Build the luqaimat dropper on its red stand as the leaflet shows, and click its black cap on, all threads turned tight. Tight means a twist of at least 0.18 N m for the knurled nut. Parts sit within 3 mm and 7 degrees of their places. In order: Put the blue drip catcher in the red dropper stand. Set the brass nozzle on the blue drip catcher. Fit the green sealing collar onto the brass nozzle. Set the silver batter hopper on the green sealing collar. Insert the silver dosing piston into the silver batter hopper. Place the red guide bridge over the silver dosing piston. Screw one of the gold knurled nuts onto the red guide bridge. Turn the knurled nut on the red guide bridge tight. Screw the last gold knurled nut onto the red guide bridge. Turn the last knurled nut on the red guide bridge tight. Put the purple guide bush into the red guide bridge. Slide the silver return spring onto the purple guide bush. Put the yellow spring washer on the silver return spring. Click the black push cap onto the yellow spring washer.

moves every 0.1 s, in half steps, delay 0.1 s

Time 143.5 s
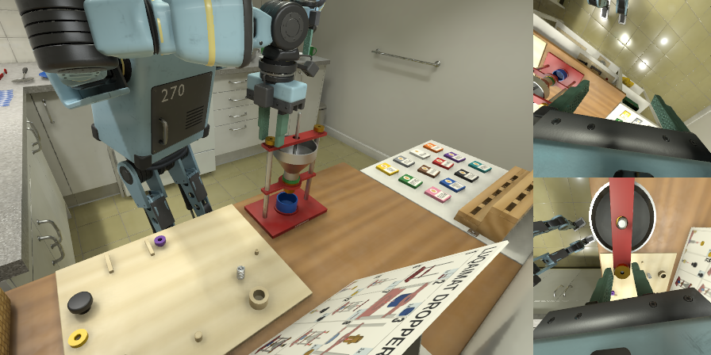C534 R508562379500600500581500441034e436514351 L528537470500600500548500588110e534516539

R500500500500396500500
R500498500500398500500e500508498
R500500500500398500500
R500500500502398500500
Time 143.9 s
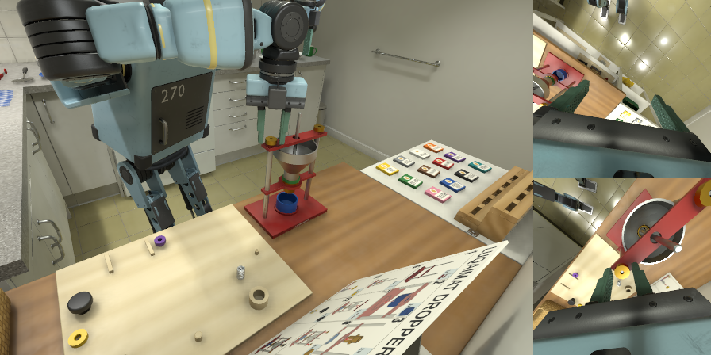C534 R508562379500600500599500515034e437516350 L527537470500600500548500588110e534516539

R500502500502398500500
R500500500500398500500
R500500500500398500500e502504500
R500500500500396500500
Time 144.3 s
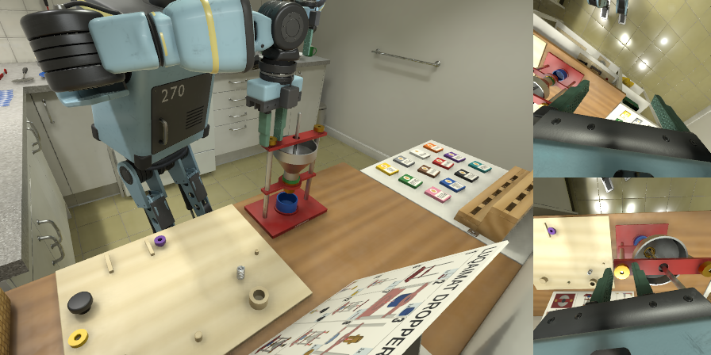C534 R508562379500600500560500580034e437519349 L528537470500600500548500588110e534516539

R500500500500396500500
R500502500500412500480
R500500500500486500500
R500500500500566500500e498488502
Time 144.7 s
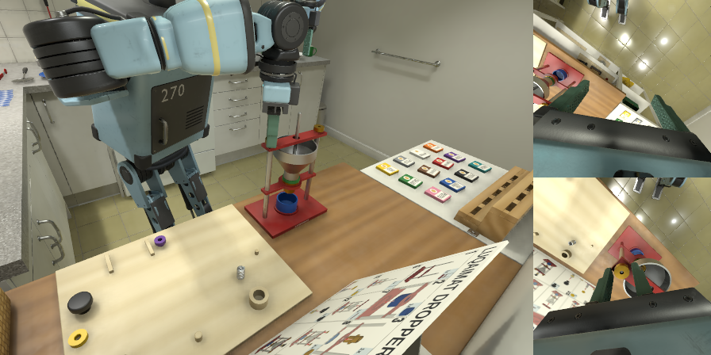C534 R508562379500600500500500600026e438521349 L528537470500600500548500588110e534516539

R500500500500604500500
R500500500500610500500
R500500500498610500500
R500500500498610500500e497484504
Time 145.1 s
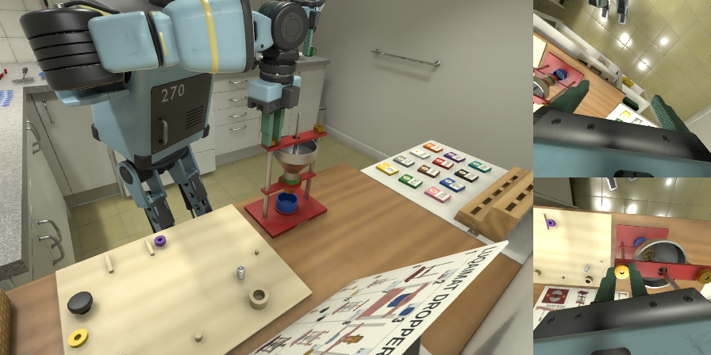C534 R508562379500600500560500580024e437519349 L527537470500600500548500588110e534516539

R500500500500610500500
R500500502500610500500
R500500502500610500500
R500500502500610500500e497482504
